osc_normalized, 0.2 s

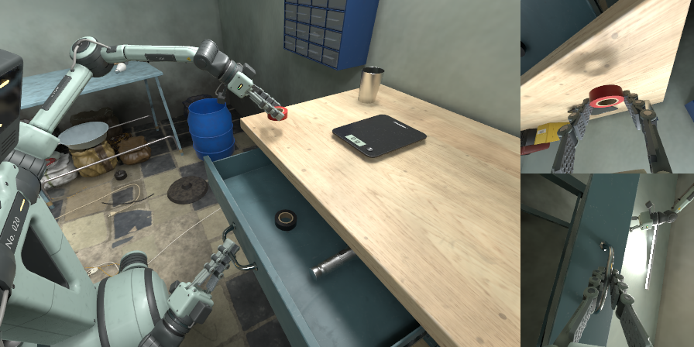R 482 -138 53, 84 39 38, -41 1 91, 10. L 756 137 226, 69 -26 -68, 35 94 0, 59. Camera 410 -497 562, 32 71 -63, 90 -44 -4

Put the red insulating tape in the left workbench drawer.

[-0.279, 0.001, 0.000, 0.000, 0.000, 0.000, 0.98, -0.109, 0.000, -0.001, 0.011, -0.003, -0.050, 0.14]
